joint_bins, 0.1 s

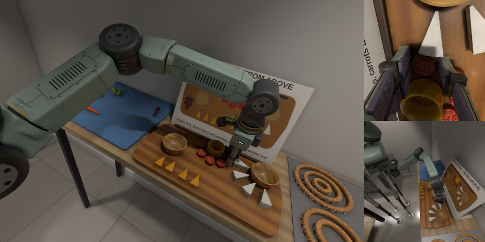R joints 24 119 101 84 68 82 -172, 485 -530 45, 14 -6 -99, -92 37 -15, 36. Torso joints 584. Base. Camera 83 -346 435, 81 1 -58, 13 -98 16

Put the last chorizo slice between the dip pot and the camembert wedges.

128 128 128 128 128 128 128 97 128 128 128 128
